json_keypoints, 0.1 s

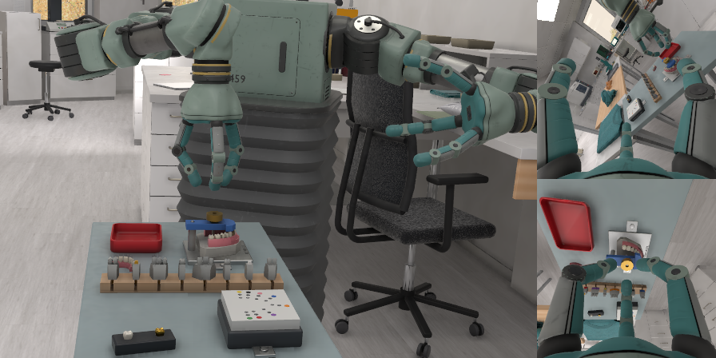R 526 27 118, 4 5 -100, 6 100 6, 33, tips 0 -25 147, 21 12 146, -21 12 146. L 534 320 241, 31 -95 -8, -88 -25 -40, 142, tips 0 82 147, 71 -41 147, -71 -41 147. Base. Camera 1608 321 381, -96 -18 -22, -20 98 6
{"right": {"points": [520.5, 20.2, 237.7, 524.3, 0.4, 116.5, 527.3, 53.2, 119.5], "thumb": [0.0, -24.5, 146.5], "index": [21.1, 12.4, 146.2], "middle": [-21.1, 12.4, 146.2]}, "left": {"points": [496.9, 434.0, 251.3, 462.4, 299.8, 209.3, 605.5, 340.8, 273.5], "thumb": [0.0, 82.0, 146.6], "index": [71.1, -41.1, 146.5], "middle": [-71.1, -41.0, 146.5]}, "base": [0.0, 0.0, 0.000]}

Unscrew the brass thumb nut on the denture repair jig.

{"right": {"points": [534.3, 31.6, 228.6, 531.3, 7.1, 108.2, 543.4, 58.6, 109.0], "thumb": [0.0, -24.1, 146.4], "index": [21.4, 12.6, 146.3], "middle": [-21.4, 12.6, 146.3]}, "left": {"points": [497.0, 434.0, 251.7, 462.5, 299.9, 209.4, 605.5, 340.8, 274.0]}, "base": [0.1, 0.1, 0.000]}
